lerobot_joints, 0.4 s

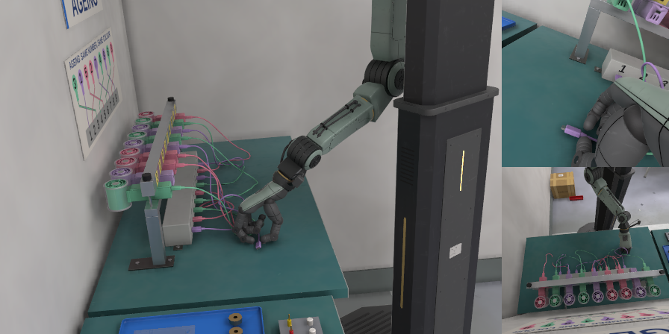R joints -96 -5 79 -26 -40 65, 65 461 -1, -20 17 -96, 64 77 0, 4, tips 23 40 129, 24 73 131, 8 52 89, -13 49 80. Torso joints 841. Base. Camera -986 1089 713, 80 -47 -38, -53 -84 -7
{"j1.pos": -95.7, "j2.pos": -5.2, "j3.pos": 79.0, "j4.pos": -25.7, "j5.pos": -40.1, "j6.pos": 65.2, "grip.pos": 3, "thumb_x.pos": 22.6, "thumb_y.pos": 39.8, "thumb_z.pos": 128.7, "index_x.pos": 24.1, "index_y.pos": 73.4, "index_z.pos": 131.1, "middle_x.pos": 7.6, "middle_y.pos": 52.5, "middle_z.pos": 89.1, "ring_x.pos": -13.4, "ring_y.pos": 48.6, "ring_z.pos": 79.6, "t1.pos": 841.1, "forward.pos": 0.0, "left.pos": 0.0, "turn_left.pos": 0.0}

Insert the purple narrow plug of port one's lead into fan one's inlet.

{"j1.pos": -95.6, "j2.pos": -5.0, "j3.pos": 77.9, "j4.pos": -26.0, "j5.pos": -39.3, "j6.pos": 65.7, "grip.pos": 3, "thumb_x.pos": 22.6, "thumb_y.pos": 40.3, "thumb_z.pos": 128.7, "index_x.pos": 24.2, "index_y.pos": 72.2, "index_z.pos": 130.9, "middle_x.pos": 7.6, "middle_y.pos": 52.8, "middle_z.pos": 89.1, "ring_x.pos": -13.6, "ring_y.pos": 48.4, "ring_z.pos": 79.2, "t1.pos": 841.1, "forward.pos": -0.3, "left.pos": 0.0, "turn_left.pos": 0.0}
